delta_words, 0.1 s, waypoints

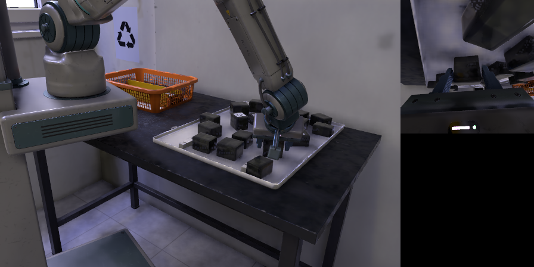R 200 340 762, 12 74 66, -98 0 18, 59. Base. Camera 379, 1 38 92, 100 -3 0

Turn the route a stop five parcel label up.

R right 1 up 2 away 9 tipnear 37 ccw 1 tipleft 7 open 2 B500500500
